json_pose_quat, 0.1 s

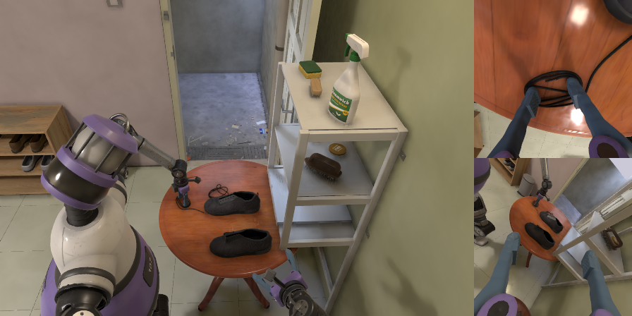R 535 -112 448, -16 89 -43, 87 33 36, 100. L 258 564 17, 0 0 -100, 42 -91 0, 46. Camera 347 -615 1322, 11 74 -66, 99 -14 2
{"right": {"position": [0.535, -0.112, 0.448], "rotation": [0.329, -0.399, -0.747, -0.418], "gripper": 0.100}, "left": {"position": [0.258, 0.564, 0.017], "rotation": [0.000, 0.977, 0.214, -0.001], "gripper": 0.046}}

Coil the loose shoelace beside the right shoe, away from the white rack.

{"left": {"position": [0.258, 0.565, 0.016], "rotation": [0.001, 0.980, 0.198, -0.002]}}
